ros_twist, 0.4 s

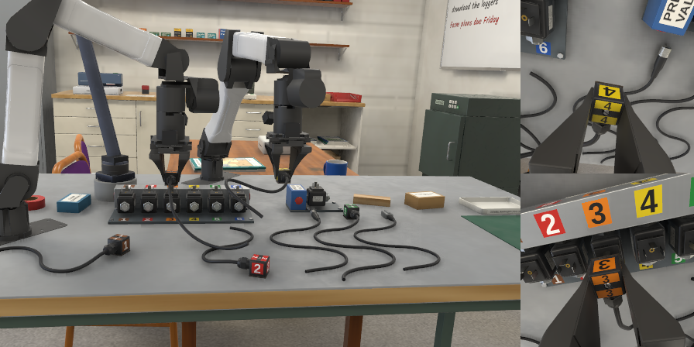R 203 -21 87, -1 0 -100, 76 65 -1, 27. L 410 99 105, 6 -3 -100, 75 66 2, 27. Camera 904 -769 331, -52 82 -22, 84 54 4

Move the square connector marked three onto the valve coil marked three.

right_twist: {linear: {x: 0.001, y: 0.000, z: -0.012}, angular: {x: -0.01, y: -0.01, z: 0.00}}
right_gripper: {position: 0.017}
left_twist: {linear: {x: 0.000, y: 0.000, z: 0.000}, angular: {x: 0.00, y: 0.00, z: 0.00}}
left_gripper: {position: 0.017}
